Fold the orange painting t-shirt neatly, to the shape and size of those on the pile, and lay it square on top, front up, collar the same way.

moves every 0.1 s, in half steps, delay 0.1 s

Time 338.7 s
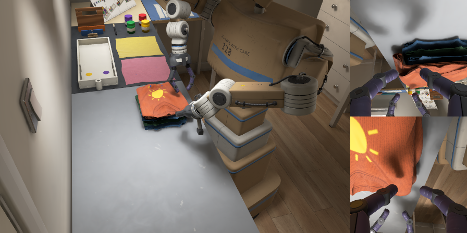C541 R519674498512595470592500538034t500475646i500525647e485592564 L525681466481571568403500474034t500525646i500475647e593613409

R510506493497512500500 L511508509507500502500
R506506497497508500500 L510508510
R504506499500506500500 L511510509504500502500
R503508500500504500500 L511510509504500502500
R503510500500504500500 L511510509506500503500
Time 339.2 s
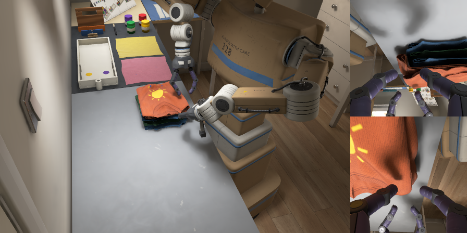C541 R521677496509594467596500528034t500475646i500525647e486593561 L528684468481568571403500474034t500525646i500475647e596617407

R503512500e500504494 L510508510504500502500
R503512500 L508508509504500502500
R501506501 L507504507
hold
hold
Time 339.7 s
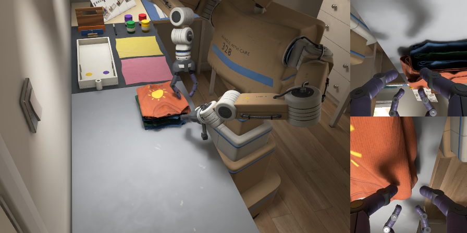C541 R521680495509594467596500526034t500475646i500525647e486594560 L530687470480565573403499474034t500525646i500475647e598620406

L501498501
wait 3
L499498501
hold
L500498503
hold
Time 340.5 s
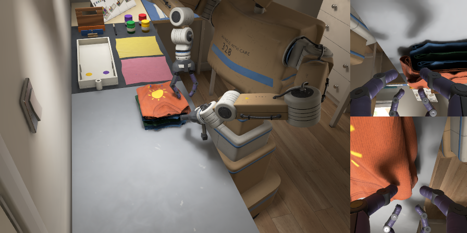C541 R521680496509594467596500526034t500475646i500525647e486594560 L529687470480565573403499474034t500525646i500475647e597620406

hold
R501504501501498499500
R500512500500496497500
R500514500502496496500
R500512500500496497500
R503510500500496497500
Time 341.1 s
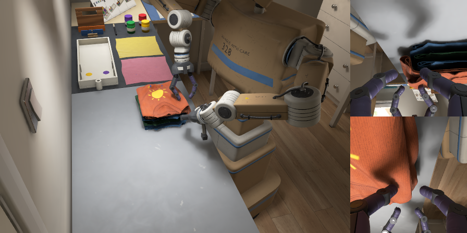C541 R521682495511594468596498528034t500475646i500525647e485596560 L529687470480565573403499474034t500525646i500475647e597620406

R503508500
R501506501500498500500
R501504501500498500500
R501502501500498500500
R501502501500498500500
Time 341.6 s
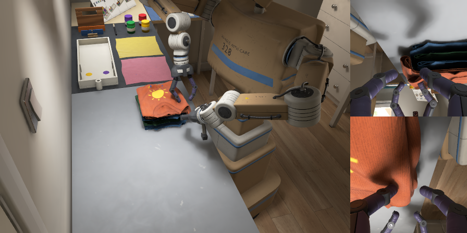C541 R521685495513594469595497531034t500475646i500525647e484599559 L530687470480565573403499474034t500525646i500475647e597620406

R501502501
hold
R501500501
R501500501500498500500
hold
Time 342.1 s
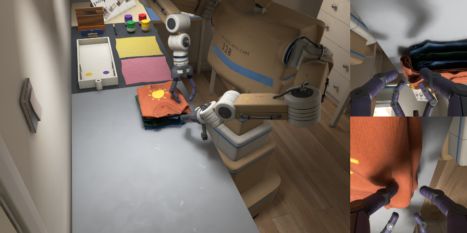C541 R521685495514594469595497532034t500475646i500525647e484599559 L529687470480565573403499474034t500525646i500475647e597620406

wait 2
Rt500499499
hold
R501498501499502501500
R503498503497502506500
R501500501497502506500t500502500i500495499
R499500501t500511497i500481494
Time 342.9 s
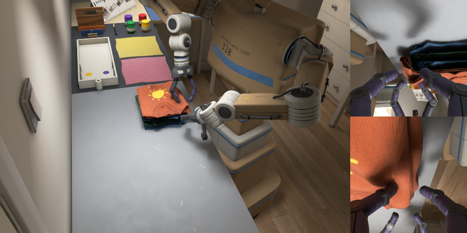C541 R521686495512594468595499532034t500474645i500525647e484599559 L529687470480565573403499474034t500525646i500475647e597620406

R497500500t500503501i500496500
R496498501t500502501
R496498501t500505499i500493498
R494498500t500518493i500473488
R494498500t500518492i500472486
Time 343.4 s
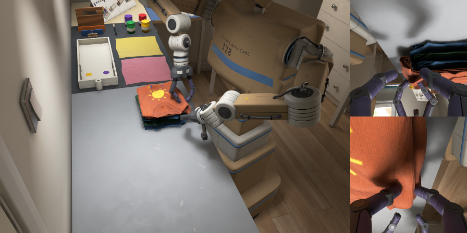C541 R520686495511594467595500531013t500483644i500513644e484599559 L529687470480565573403499474034t500525646i500475647e597620406

R494498500t500497502i500504503
Rt500508498i500490497
R497498500t500518491i500476486
R497498500t500524487i500468479
Rt500524487
